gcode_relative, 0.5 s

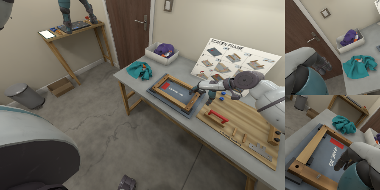R 718 -112 75, 0 1 -100, 30 95 1, 67, tips 21 -3 153, 21 116 155, 8 54 93. L 541 517 445, 0 0 -100, -100 0 0, 119, tips 21 13 152, 30 -130 154, 6 -130 154. Base. Camera 198 35 600, 55 29 -79, 46 -89 0

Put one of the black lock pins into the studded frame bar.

T1 G91 G1 X-13.1 Y-83.5 Z11.6 A-0.3 B0.2 C-8.8 S39.0
T1 M100 (thumb) 1.1 16.5 -9.9
T1 M100 (index) 2.1 -16.7 -15.9
